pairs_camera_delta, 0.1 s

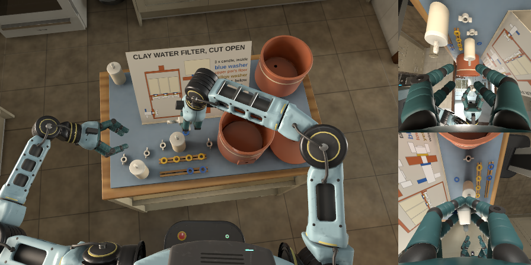R -31 -41 932, -18 33 93, 6 95 -32, 0, tips 19 -6 131, 19 8 130, -19 18 131, -19 -18 131. L -248 23 959, 81 14 57, -6 -94 32, 36, tips 19 26 131, 19 -26 131, -19 -26 131, -19 26 131. Base. Camera 1941, 0 -32 -95

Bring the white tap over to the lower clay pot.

R: position x=-4 y=+0 z=+0 rotation rx=+0.0 ry=+0.3 rz=-0.1 thumb thumb_x=+0 thumb_y=+1 thumb_z=-2 index index_x=+0 index_y=-2 index_z=-1 middle middle_x=+0 middle_y=-6 middle_z=-2 ring ring_x=+0 ring_y=+5 ring_z=-1 | L: position x=-4 y=+0 z=+1 rotation rx=+0.0 ry=+0.3 rz=-0.2 grip=-1 thumb thumb_x=+0 thumb_y=+0 thumb_z=+0 index index_x=+0 index_y=+0 index_z=+0 middle middle_x=+0 middle_y=+0 middle_z=+0 ring ring_x=+0 ring_y=+0 ring_z=+0 | base forward=-7 left=-25 turn_left=-1.5
